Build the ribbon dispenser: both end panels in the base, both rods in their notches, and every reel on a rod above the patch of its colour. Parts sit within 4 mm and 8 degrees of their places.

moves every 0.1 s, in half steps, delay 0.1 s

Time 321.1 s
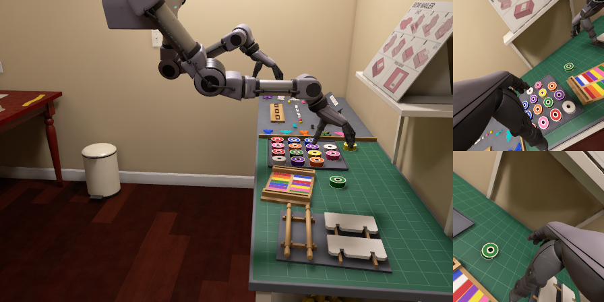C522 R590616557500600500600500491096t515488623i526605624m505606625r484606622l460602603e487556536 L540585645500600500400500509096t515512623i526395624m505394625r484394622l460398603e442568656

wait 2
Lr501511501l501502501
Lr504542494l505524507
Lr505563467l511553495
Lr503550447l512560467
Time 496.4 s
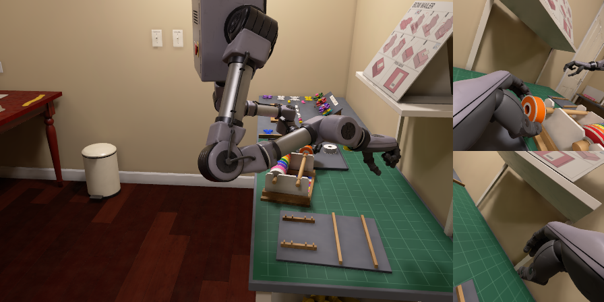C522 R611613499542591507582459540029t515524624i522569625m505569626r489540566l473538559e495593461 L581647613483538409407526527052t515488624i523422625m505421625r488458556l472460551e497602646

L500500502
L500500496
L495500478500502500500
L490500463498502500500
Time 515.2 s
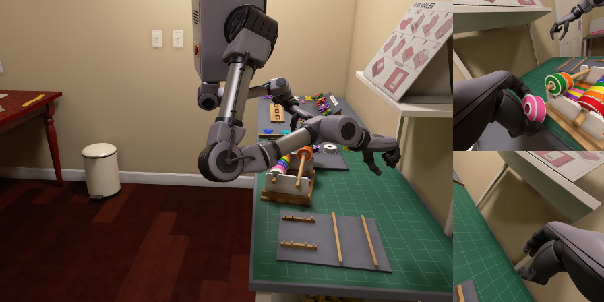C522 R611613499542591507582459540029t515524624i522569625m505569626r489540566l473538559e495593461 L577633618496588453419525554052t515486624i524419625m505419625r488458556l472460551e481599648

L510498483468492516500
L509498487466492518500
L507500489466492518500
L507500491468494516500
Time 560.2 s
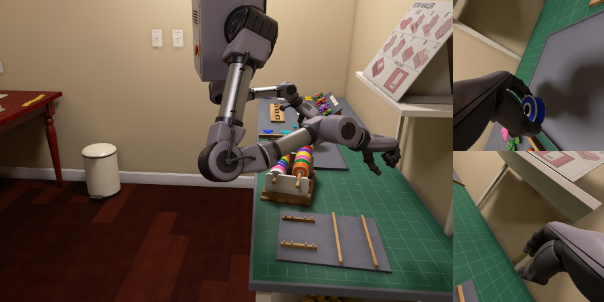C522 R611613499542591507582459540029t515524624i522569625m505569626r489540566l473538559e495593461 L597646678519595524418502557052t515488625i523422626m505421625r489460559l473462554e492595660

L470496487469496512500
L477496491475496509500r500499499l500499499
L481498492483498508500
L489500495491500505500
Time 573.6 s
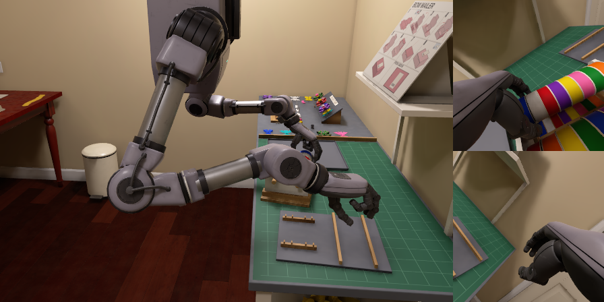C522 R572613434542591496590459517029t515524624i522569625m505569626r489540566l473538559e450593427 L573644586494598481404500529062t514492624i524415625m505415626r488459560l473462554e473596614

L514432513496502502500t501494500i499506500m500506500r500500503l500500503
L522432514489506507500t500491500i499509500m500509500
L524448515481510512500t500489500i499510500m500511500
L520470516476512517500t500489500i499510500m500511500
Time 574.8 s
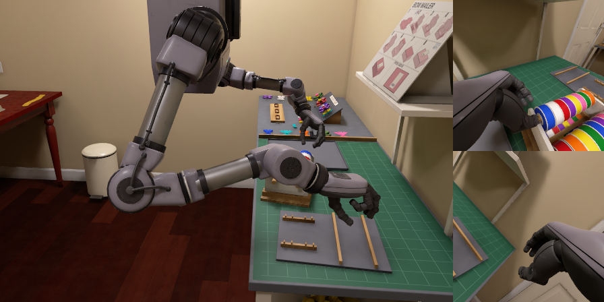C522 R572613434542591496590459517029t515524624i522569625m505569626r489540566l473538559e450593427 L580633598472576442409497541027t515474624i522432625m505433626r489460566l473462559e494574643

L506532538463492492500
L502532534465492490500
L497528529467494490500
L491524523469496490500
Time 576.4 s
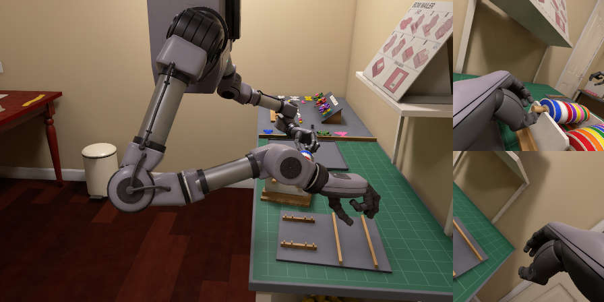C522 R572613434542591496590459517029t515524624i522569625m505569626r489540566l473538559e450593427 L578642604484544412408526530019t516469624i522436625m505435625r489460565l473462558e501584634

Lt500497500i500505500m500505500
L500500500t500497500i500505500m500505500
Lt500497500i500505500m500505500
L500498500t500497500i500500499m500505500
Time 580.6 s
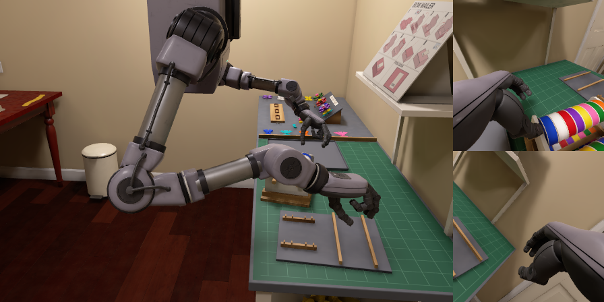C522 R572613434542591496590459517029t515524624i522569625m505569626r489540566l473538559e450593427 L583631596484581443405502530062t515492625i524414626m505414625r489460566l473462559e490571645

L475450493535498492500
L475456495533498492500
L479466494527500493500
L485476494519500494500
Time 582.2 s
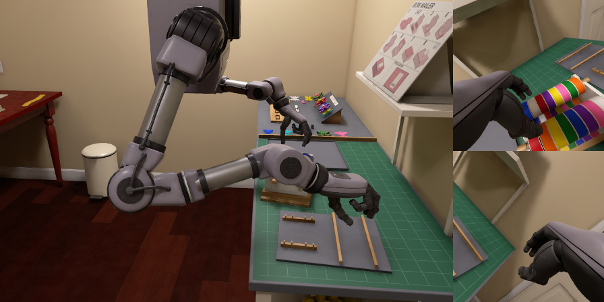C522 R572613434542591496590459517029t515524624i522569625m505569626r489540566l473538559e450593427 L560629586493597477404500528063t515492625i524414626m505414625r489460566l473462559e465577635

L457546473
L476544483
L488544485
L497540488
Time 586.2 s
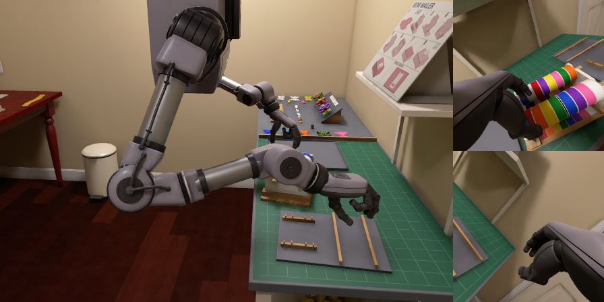C522 R572613434542591496590459517029t515524624i522569625m505569626r489540566l473538559e450592427 L554632593493597477404499529064t515492624i524414626m505413625r489460565l473462559e467559648

L511492523e587400552
L501496510498502500500e579420535
L496500498e546458517
hold
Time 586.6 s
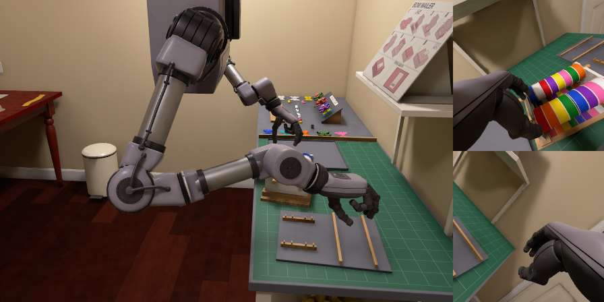C522 R572613434542591496590459517029t515524624i522569625m505569626r489540566l473538559e450593427 L556630597493597478404500528063t515492624i524414626m505414626r489460566l473462559e483540659

hold
hold
hold
L515498506504494498500e454546483
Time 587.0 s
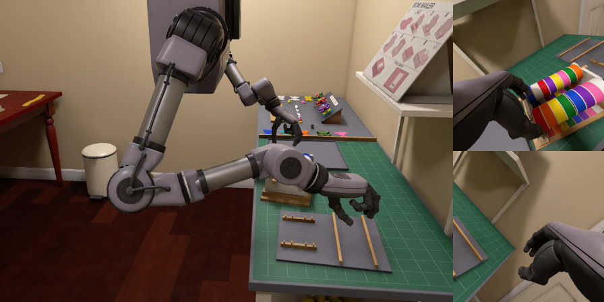C522 R572613434542591496590459517029t515524624i522569625m505569626r489540566l473538559e450593427 L556630597493597477404500529063t515492624i524414626m505414626r489460566l473462560e484539659

L514502496502496500500e419592459
L508506479498502502500
L507506473
L516504480500502500500
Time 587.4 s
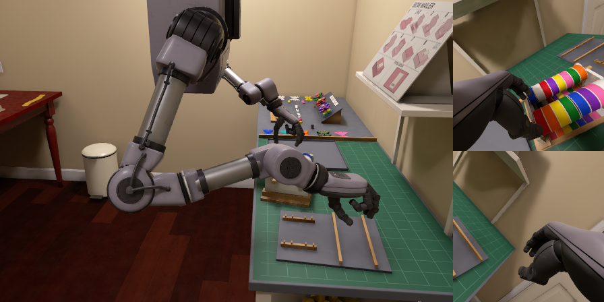C522 R572613433542591496590459517029t515524624i522569625m505569626r489540566l473538559e450593427 L558631596493597477404500527063t515492624i524414626m505414626r489460566l473462560e473552653

L518506482
L533512468
L549518450
L553522439
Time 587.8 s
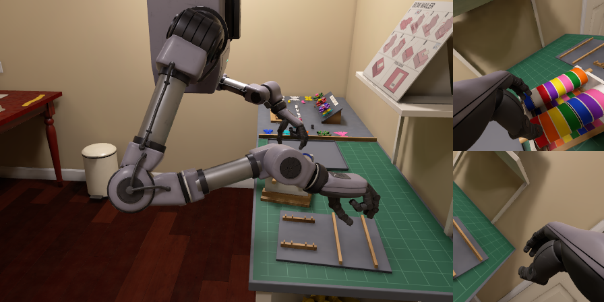C522 R572613434542591496590459517029t515524624i522569625m505569626r489540566l473538559e450593427 L562633591493597478404499528063t515492624i524414626m505414626r489460566l473462560e467573639

L546524448
L528530467500500500500
L510536481
L501540488
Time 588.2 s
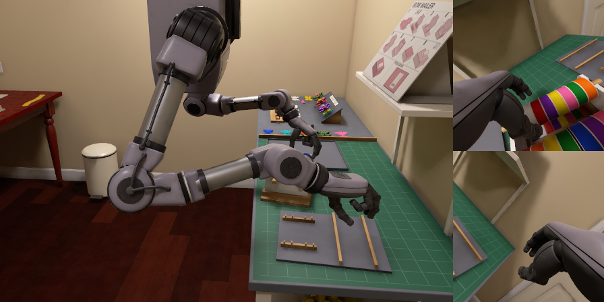C522 R572613433542591496590459517029t515524624i522569625m505569626r489540566l473538559e450593427 L571637581493597477404500528063t515492624i524414626m505414626r489460566l473462560e471596612

L497538490
L497528494
L498514498
hold
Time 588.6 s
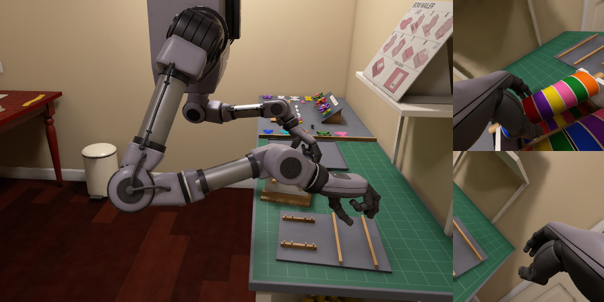C522 R572613433542591496590459517029t515524624i522569625m505569626r489540566l473538559e450593427 L571645578493597477404500528063t515492624i524414626m505414626r489460566l473462560e471599604

Li500499500
L500500500t500496500i500503500m500504500
Lt500493500i499506500m500507500
Lt500490500i499509500m500510500
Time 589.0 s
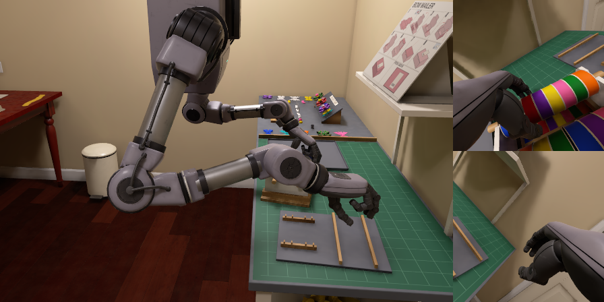C522 R572613434542591496590459517029t515524624i522569625m505569626r489540566l473538559e450593427 L571645578493597477404500528062t515492624i524415626m505415626r489460566l473462560e471599604

Lt500496500i500504500m500505500
Li500500499m500501500
Lt501491499i500502499m500503498r500500498l500500498
Lt501485498i500505499m500506498r500500497
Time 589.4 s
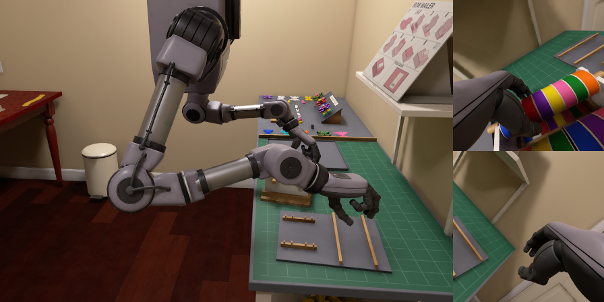C522 R572613434542591496590459517029t515524624i522569625m505569626r489540566l473538559e450593427 L571645578493597477404500528054t515488625i524419626m505419626r489460566l473462560e471599604

Li500506500m500507498l500500497
Lt501485498i499508499m500509498r500500497
Lr500500497l500500498
L500498502l500500498
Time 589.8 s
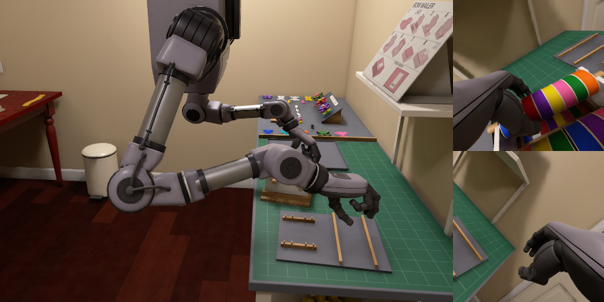C522 R572613434542591496590459517029t515524624i522569625m505569626r489540566l473538559e450593427 L571645578493597477404500528052t515486624i524419625m505419625r489460562l473462557e471599604

L502498504t501486499i499507500m500508499r500500497l500500498
Lt500493500i500503500m500504500r500500499l500500499
Lt500499500i500499500m500499500r500500501l500500501
Lt500500499r500500502
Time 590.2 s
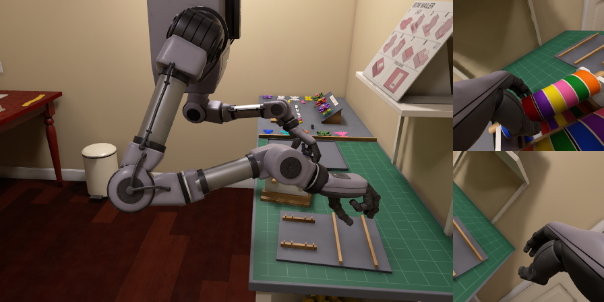C522 R572613434542591496590459517029t515524624i522569625m505569626r489540566l473538559e450593427 L571645579493597477404500528053t515487625i524419625m505419625r489460559l473462554e471599605

Lt500501500i500499500
Lm500499500
Lt500501500i500498500m500498500
Lt500503500i500497500m500497500
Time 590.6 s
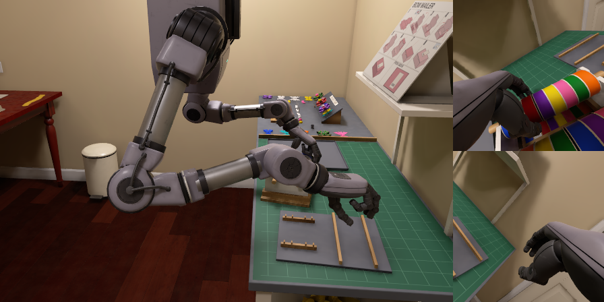C522 R572613434542591496590459517029t515524624i522569625m505569626r489540566l473538559e450593427 L571645579493597477404500528057t515489624i524417625m505417625r489460561l473462556e471599605

hold
Lr500500503l500500502
Lt501500500i500501500r500500504l500500503
L500486504t500501500i500499500m500499500r500500504l500500503
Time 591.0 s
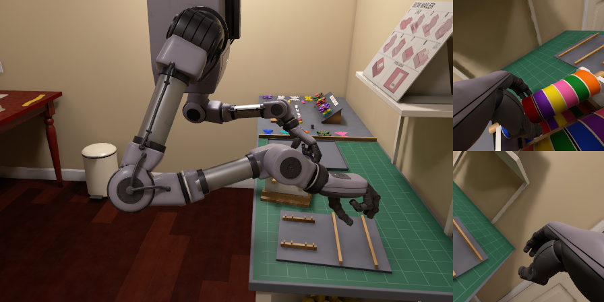C522 R572613434542591496590459517029t515524624i522569625m505569626r489540566l473538559e450593427 L571645579493597477404500528062t515491624i524415625m505415625r489460561l473462556e471599605

L503460512
L507438523i500499500l500500501
L510426535r500500501
L513424545
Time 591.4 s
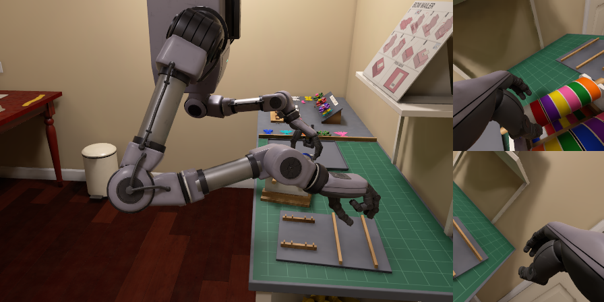C522 R572613433542591496590459517029t515524624i522569625m505569626r489540566l473538559e450593427 L572636582493597477404500528063t515492624i524414625m505414625r489460565l473462559e472596612

L514424551
L514426551
L513440543500500500500
L510454531
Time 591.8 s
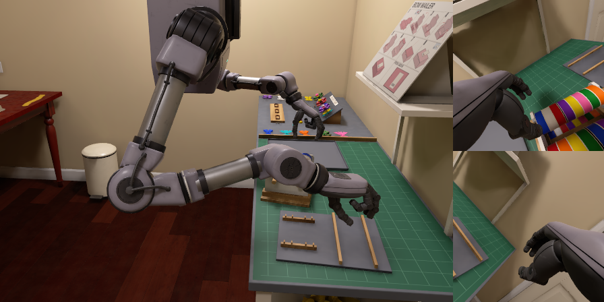C522 R572613434542591496590459517029t515524624i522569625m505569626r489540566l473538559e450592427 L575621592493597477404500528063t515492624i524414625m505414625r489460566l473462559e479575641

L506474513
hold
hold
hold
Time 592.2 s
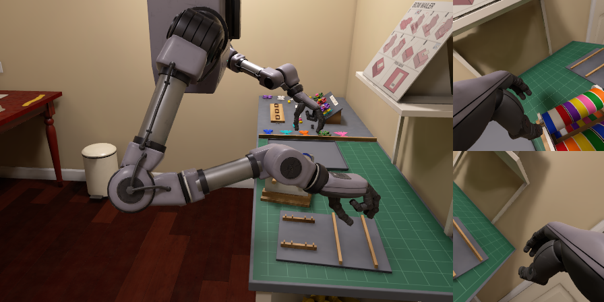C522 R572613434542591496590459517029t515524624i522569625m505569626r489540566l473538559e450593427 L576616595493597477404500528063t515492624i524414625m505414625r489460566l473462559e488552656

hold
hold
hold
hold
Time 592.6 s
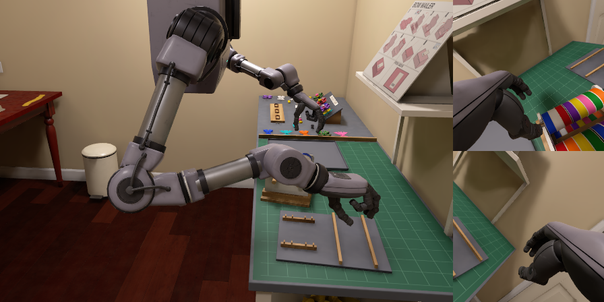C522 R572613434542591496590459517029t515524624i522569625m505569626r489540566l473538559e450593427 L576616595493597477404500528063t515492624i524414625m505414625r489460566l473462559e488552655

hold
hold
hold
hold
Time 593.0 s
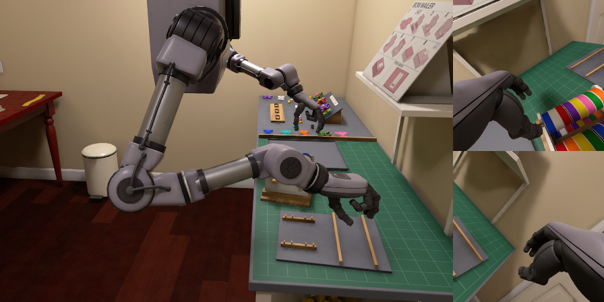C522 R572613434542591496590459517029t515524624i522569625m505569626r489540566l473538559e450593427 L576616595493597477404500528063t515492624i524414625m505414625r489460566l473462559e488552655

hold
hold
hold
hold
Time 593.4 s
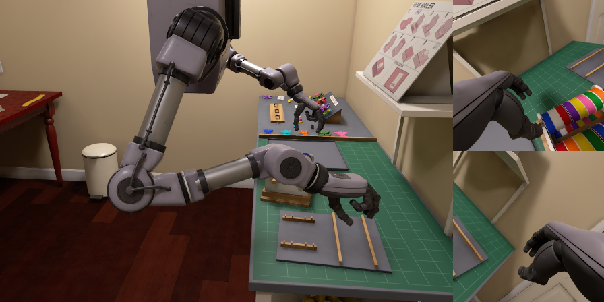C522 R572613434542591496590459517029t515524624i522569625m505569626r489540566l473538559e450593427 L576616595493597477404500528063t515492624i524414625m505414625r489460566l473462559e488552655

done
